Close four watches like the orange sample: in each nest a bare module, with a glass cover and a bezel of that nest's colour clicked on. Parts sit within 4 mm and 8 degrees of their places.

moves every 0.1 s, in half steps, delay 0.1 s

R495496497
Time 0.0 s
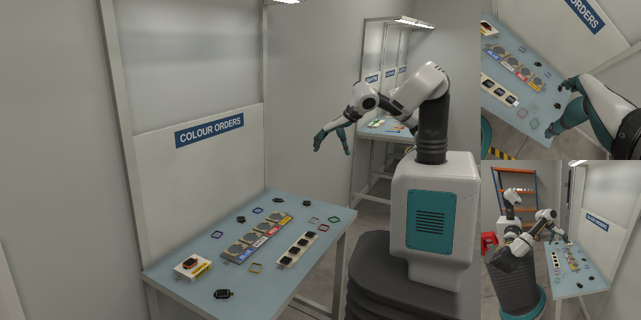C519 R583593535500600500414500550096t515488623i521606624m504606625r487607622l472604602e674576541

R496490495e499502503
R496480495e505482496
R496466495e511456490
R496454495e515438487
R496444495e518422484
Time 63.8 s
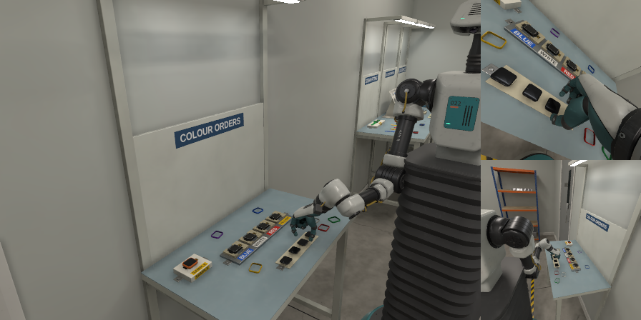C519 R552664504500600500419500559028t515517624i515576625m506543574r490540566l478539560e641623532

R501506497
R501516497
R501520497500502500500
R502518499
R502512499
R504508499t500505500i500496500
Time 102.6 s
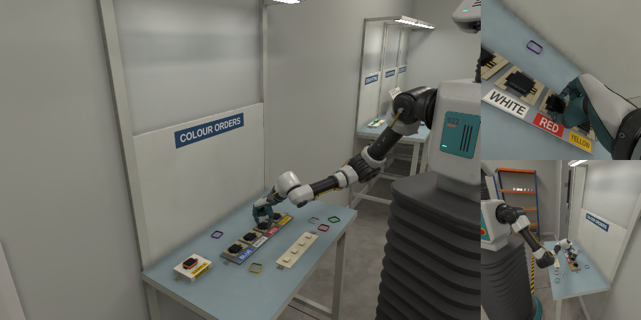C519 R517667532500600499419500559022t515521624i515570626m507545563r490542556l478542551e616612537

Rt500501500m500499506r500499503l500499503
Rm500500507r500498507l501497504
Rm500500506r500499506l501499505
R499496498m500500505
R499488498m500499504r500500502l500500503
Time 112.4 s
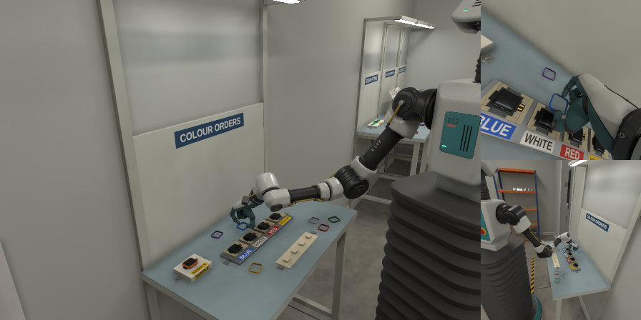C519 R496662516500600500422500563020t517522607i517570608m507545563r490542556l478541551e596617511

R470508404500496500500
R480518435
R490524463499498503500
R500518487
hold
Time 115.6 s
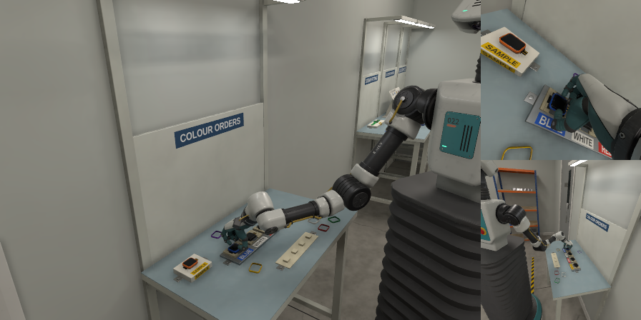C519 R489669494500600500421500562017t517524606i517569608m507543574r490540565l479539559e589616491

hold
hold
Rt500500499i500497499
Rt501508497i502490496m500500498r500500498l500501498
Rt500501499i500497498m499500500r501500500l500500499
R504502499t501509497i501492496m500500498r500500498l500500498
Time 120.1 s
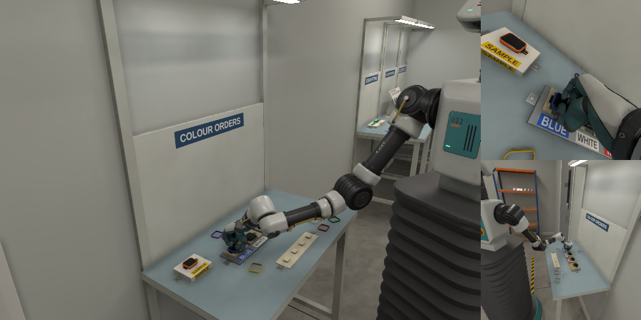C519 R489671494496600500421497562001t517536600i519559601m507543572r490541564l479540558e589615490

R511520501
R508502499
R506488500t500493505l500500501
R504480501t500493503i499506503m500500501r500500501
R504478499t500491504i499508502m500500502r500500502
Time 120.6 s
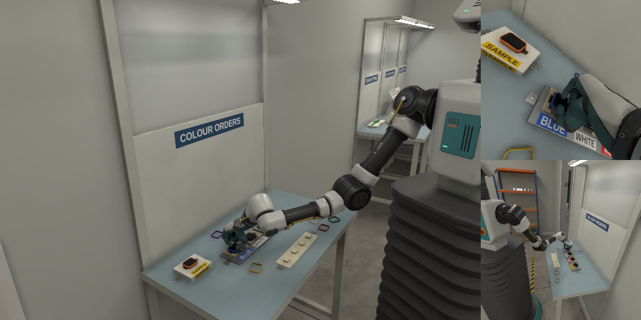C519 R489670494499600499421500562007t517531604i518563606m507544572r490541564l479540558e589616491

R502480499t499491501i498510501l500500501
hold
hold
Ri500501500
hold
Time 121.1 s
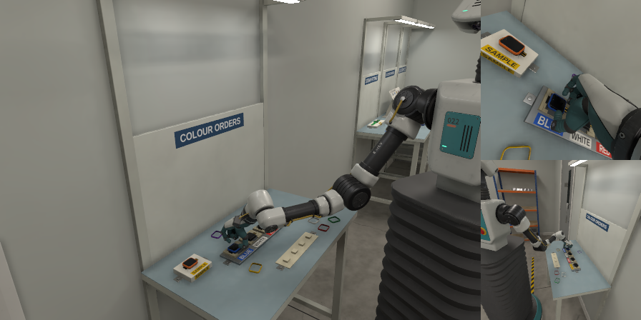C519 R490667494500600500422500562022t517521607i516573608m507544574r490541566l479540559e589616491

R502500499
R503504501
R503506503t501505500i501495500
hold
R503500501i500495500
hold
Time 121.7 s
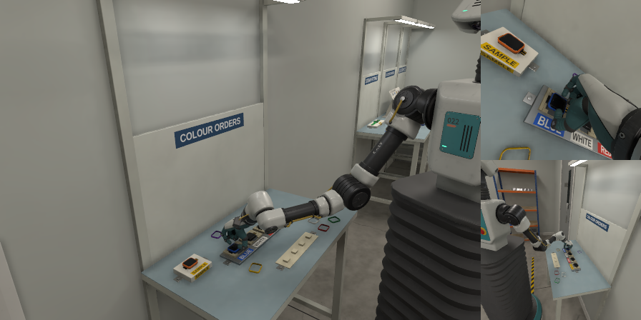C519 R489669495500600500421500562017t517524607i517569608m507544574r490541566l479540559e589616491

Rt500501500
Rt499499499i500497499
Rt500508497i502489496m500500498r500500498l500500499
Rt500503499i501496499m499500500r500499500l500499500
R504500499t500500501i499503501
R504506499m500500502r500500501
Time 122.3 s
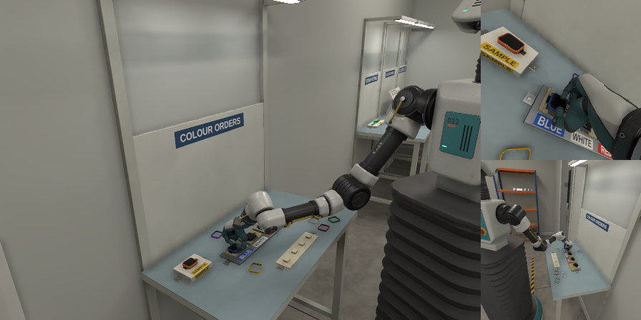C519 R489669495500600500421500562007t517530605i518561605m507544573r490540565l478539559e589616491

R504512499m500500501
R504514499i500502501
R506520498
R508526499t501499501
R508532499i499502502
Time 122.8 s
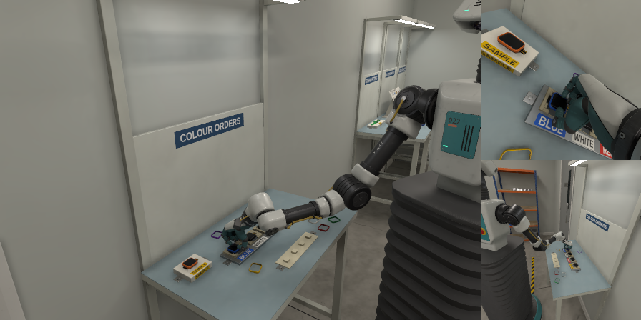C519 R489670495499600500422499562012t517527605i518566606m506543574r490540566l478539559e589616491

R508538499
R508538499
R508538499t501504501i500497501m500500498r500500499l501501499
R508538499t501509499i501492499m500500497r500500497l501501498
Rt502515497i502487496m500500497l501501497
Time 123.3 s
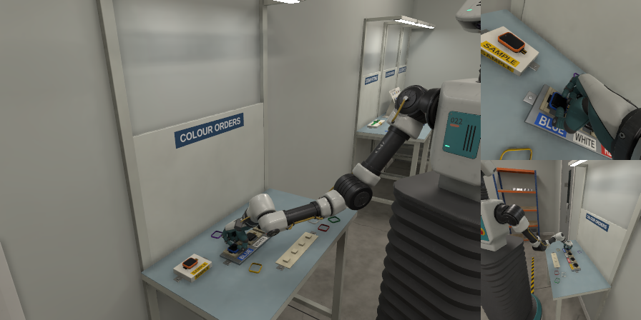C519 R489670495497600500421498562012t517528604i518567605m506543574r490540566l478539559e589616491

Rt502512499i502490498m500500497r500500497
Rt502505502i501495501m500500497r500500497l500500498
Rt501497505i499503505m500500497r500500497l500500498
R510530499t500493505i498506506m500500497r500500497l500500498
R508520499t500491505i498508506m500500497r500500497l500501498
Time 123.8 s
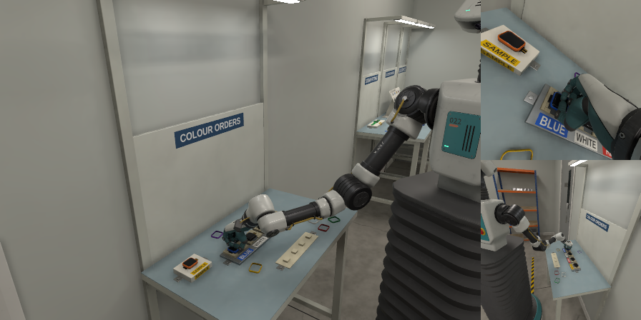C519 R489671495498600499421499562000t517540600i520555600m506543569r490540561l479540556e589616491

R508508499t500490506m500500497l500501498
R506496500t500490506i498509507m500501498r500501498
R502488499i498508505r500501500
R502482499t500493503i499507503m500500501l500500501
R502478499t500493502i499508502m500499505r500500504l501499504
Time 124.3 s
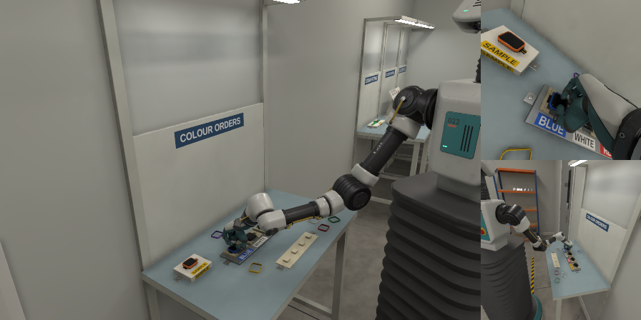C519 R489670495499600500421500562005t517533604i519561605m506544565r490541558l478541553e589616491

R503480497t499491501i499508501m500500506r500498504l500499503
Ri499507501m500500506r500499507
Ri499504500m500500505l500500502
R502496499
Rm500500502
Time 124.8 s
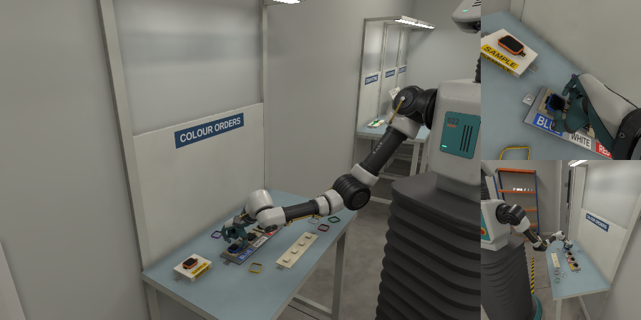C519 R489667495500600500422500562021t516521607i517572608m506544571r491540564l478540556e589616491

Rl500500502
hold
hold
R504494501l500499501
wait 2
R502498499
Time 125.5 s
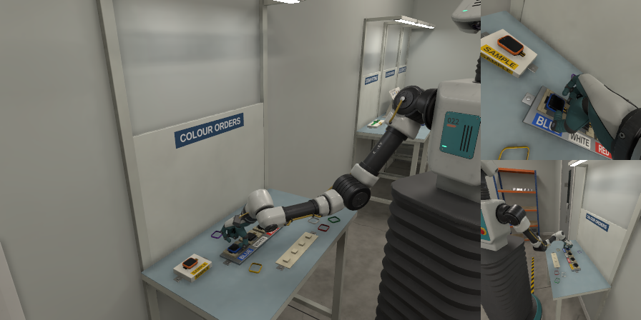C519 R490667495500600500421500562022t516521607i516573608m506543574r490540566l478539560e589616492

hold
R504490494t499495500i499505500
R511474488500496500500
R525466468500488500500t500496500
R549470439500476500500i500501500
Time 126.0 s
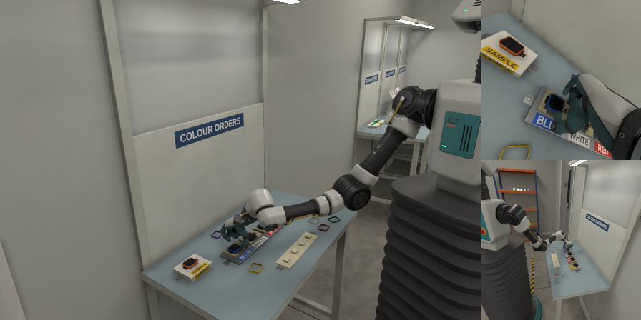C519 R490665494500600500421500561027t516518607i516577608m506543574r490540566l478539560e590616492

R567484415500468500500
R573500404500464500500
R565514417500468500500
R541530446500480500500
R521534474500490500500
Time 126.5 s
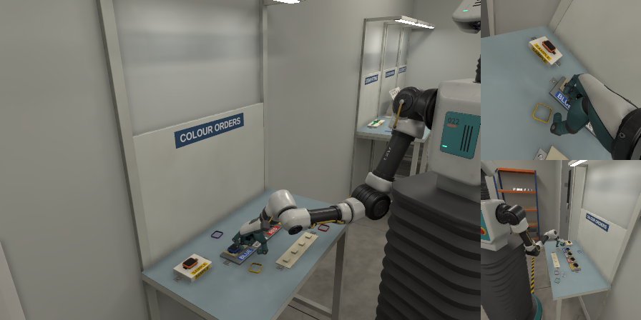C519 R503663477500600500409500542029t516516607i516578608m506543574r490540566l478539560e605623485

R506520492
hold
R501498497
hold
hold
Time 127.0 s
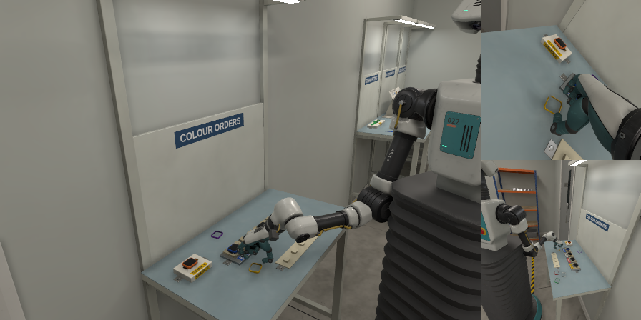C519 R507668472500600500407500536029t516516607i516578608m506543574r490540566l478539560e608624484

R502496499
R502500499
R502512499
R502522499
R502526499
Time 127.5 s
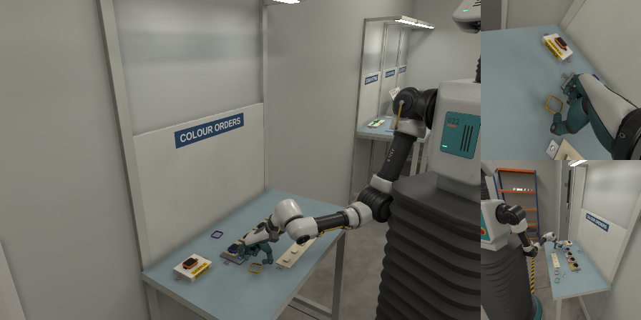C519 R507670472500600500407500536029t516516607i516578608m506543574r490540566l478539560e608624484

R502522499
R502516499
R500508500t501505500i501495500
hold
Ri500495500
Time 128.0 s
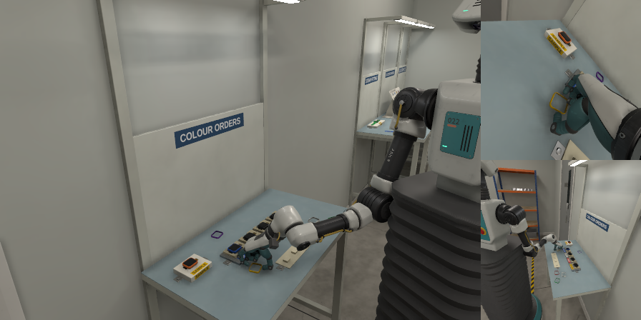C519 R507675472500600500407500536028t516517607i516577608m506543574r490540566l478539560e608624484

Rt500503500i500495500
Ri500495500
Rt500502500i501495500
Rt499498500i500499500
Rt500501499i501498499m500500499r500500499l501500499
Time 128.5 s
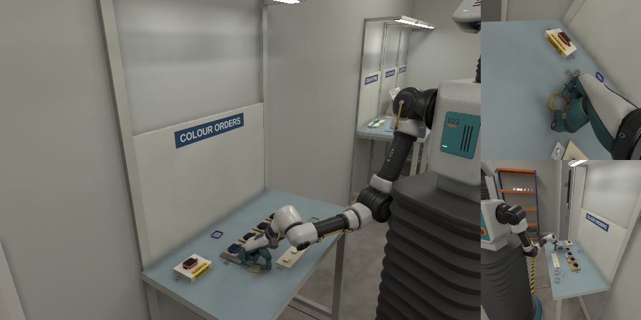C519 R507675472500600500407500536020t517521607i517570608m506543574r490540566l478539560e608624484

R503496497t500502498i500497498m500500497r500500497l501500497
R503490497
R502476499t500505499i501494499m500500497r500500497
R502456499t500504499i501493498m500500497r500500497l501500497
R501438508m500500497
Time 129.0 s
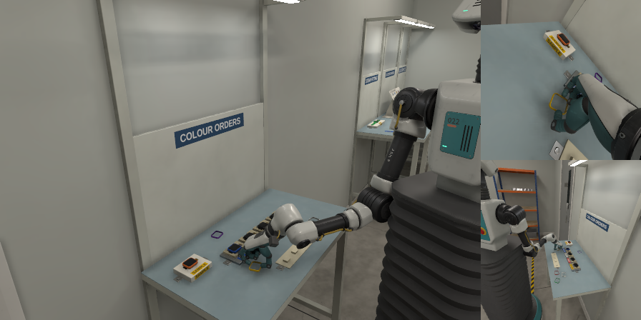C519 R507672472500600500407500536020t517522607i517570608m506544571r491540563l479539557e608624484

R497432528500494500500i501494498m500500497r500500497
R490440558500486500500m500500497r499500497l500500498
R482458592500478500500
R480476604500478500500m500500497r500501497l500501498
R482488590500480500500
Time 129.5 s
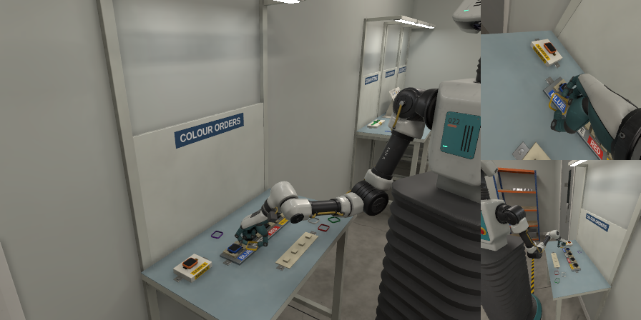C519 R504659486500600500403500526020t517522607i517570608m506544566r490540559l479539553e606624495

R489492561500486500500
R496494527m500501498r499501499l500501499
R500496506
hold
Rr500502499l500501499
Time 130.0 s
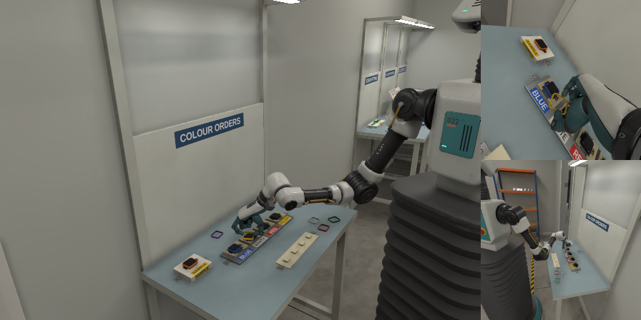C519 R502659497500600500402500518020t517522607i517570608m506545563r490541557l479541552e604621511

hold
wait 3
R501498497
hold
hold
hold
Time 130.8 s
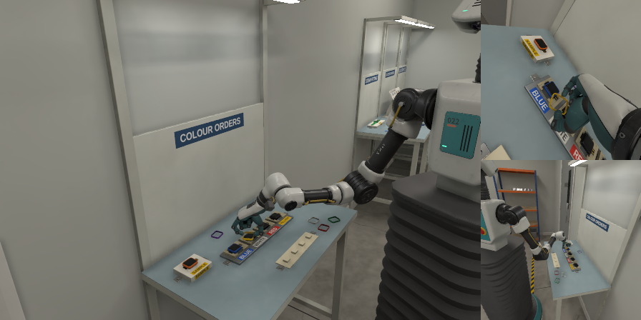C519 R502659497500600500402500518020t517522607i517570608m506545563r490543556l478542551e604621511

B500500498
B501501488
B503503473
B506504458
R501496497 B507505446
B508506437
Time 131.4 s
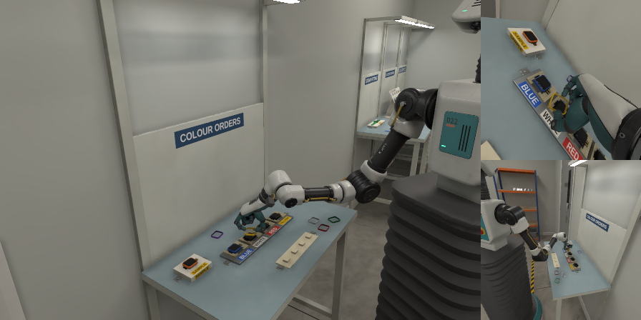C519 R505659506500600500403500525020t517522607i517570608m506545563r490543556l478542551e608621512

B509507432
B509507430
B508506432
B508506438
B507505448
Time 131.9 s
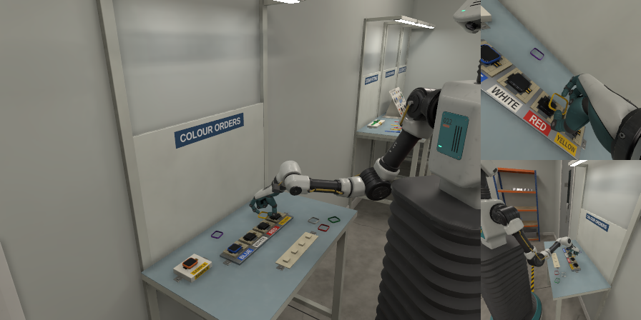C519 R520659537500600500413500549020t517522607i517570608m506545563r490543556l478542551e621621517

B505504460
B503502475
B501501490
hold
hold
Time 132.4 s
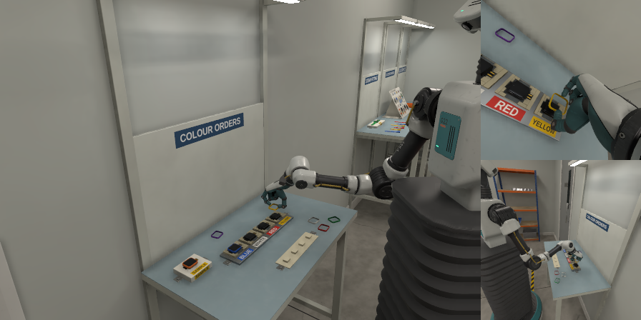C519 R530659551500600500420500559020t517522607i517570608m506545563r490543556l478542551e629620518

hold
hold
R502512499
R504528501
R507538502
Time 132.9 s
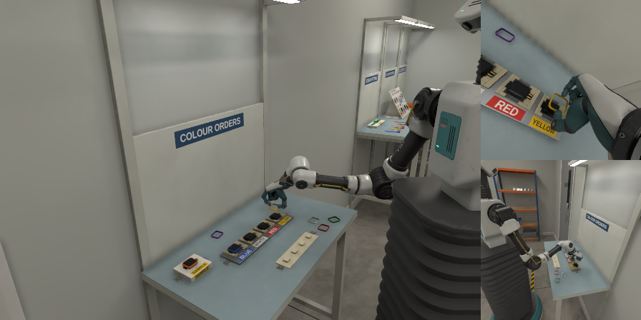C519 R531660551500600500419500559020t517522607i517570608m506545563r490543556l478542551e629621518

R506534500
R504520499
hold
hold
Rt499504498
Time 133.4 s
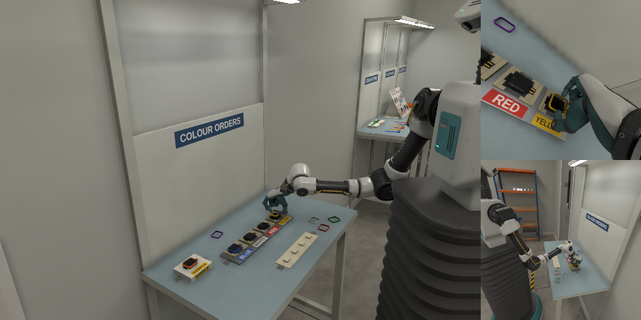C519 R532667551500600500419500559020t517522607i517570608m506545563r490543556l478542551e630621517

hold
hold
R502500499497502503500
R502502499496504506500
R504502499496502506500
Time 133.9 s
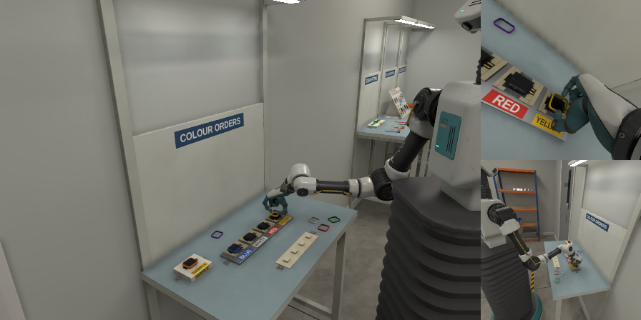C519 R531667551499600499420500560020t517522607i517570608m506545563r490543556l478542551e630621517

R502502499
R500504500
R499506498
R501506497
R501504497
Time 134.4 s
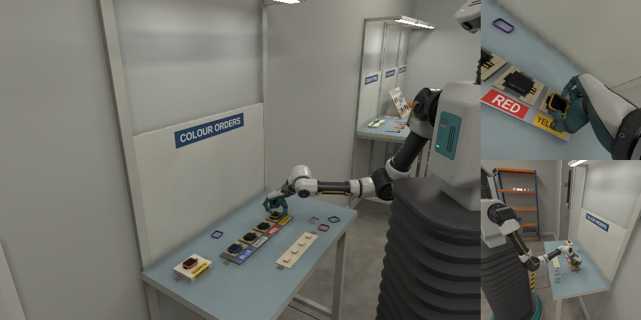C519 R532669551497600497420499560020t517522607i517570608m506545563r490543556l478542551e631621518

R501504497
R499502498
hold
hold
Rt499503499i500495498
R501496497501500497500t500501500i500498500
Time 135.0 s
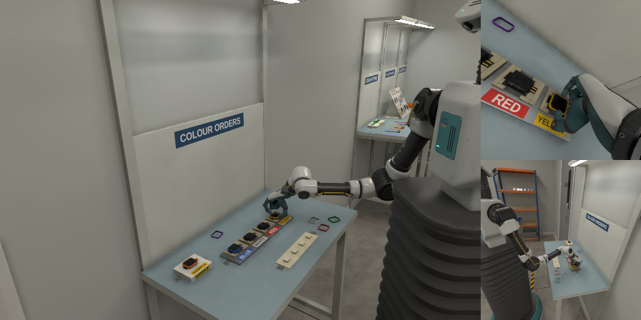C519 R532670551496600497420499560020t517522607i517570608m506545563r490543556l478542551e631621517

R501492497503500495500t500499500i500501500
R501490497506500494500t500497500i500503500
R501490497
Rt500499500i500503500m500499504r500498502l500499501
R501496497m500500506r500497504l500498505
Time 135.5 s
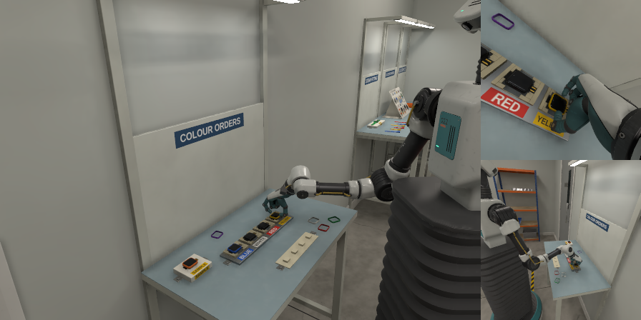C519 R532669551500600500420500560024t516520607i517572608m506545563r490543556l478542551e630622516

Rt500506499i500494499m500499511r500498510l501498509
Ri500494499
hold
Rt501503500
hold
